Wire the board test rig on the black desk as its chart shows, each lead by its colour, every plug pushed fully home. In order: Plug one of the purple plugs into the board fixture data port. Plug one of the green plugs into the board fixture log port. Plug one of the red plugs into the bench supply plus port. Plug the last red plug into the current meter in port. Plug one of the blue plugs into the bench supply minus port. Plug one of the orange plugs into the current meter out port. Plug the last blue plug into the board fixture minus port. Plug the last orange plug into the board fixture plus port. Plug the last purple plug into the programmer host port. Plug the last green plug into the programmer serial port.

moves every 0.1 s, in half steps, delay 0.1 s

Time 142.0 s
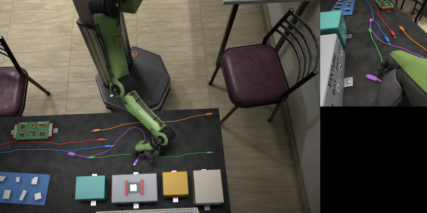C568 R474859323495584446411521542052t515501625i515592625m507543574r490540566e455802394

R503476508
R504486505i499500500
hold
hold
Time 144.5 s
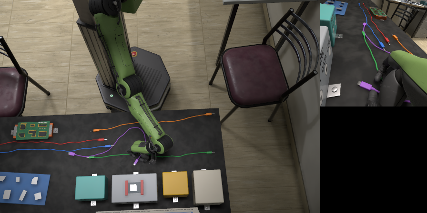C568 R467866327487594468413505549011t517528606i517566607m506543574r490540565e463796390

R500506500
hold
R500502500
Ri500499500
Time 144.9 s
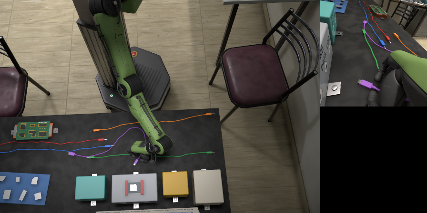C568 R467867327488594468413505549012t517528607i517567608m506543575r490540566e464795390

hold
Rt501504500i501496500
Rt501505499i501495500
R500504500t500504500
R500506500t500502500i500495500
Rt500501500i500495500
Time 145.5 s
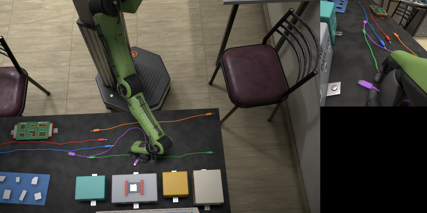C568 R467867327488594468413505549006t518532606i518563608m506543575r490540566e464795390

Rt500502500
Rt500503500i500495500
Rt500503500i501495500
Rt500503500
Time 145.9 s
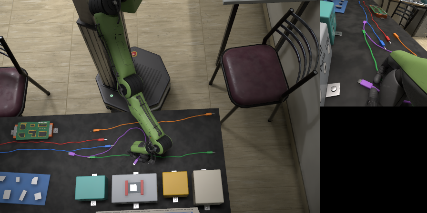C568 R467867327488594468413505549003t518534607i518560608m506543574r490540566e464795390

Ri501495500
Rt500502500i500495500
R503506498t500502498i500496498m500500499
Rt501511493i502489493m500500497r500500498
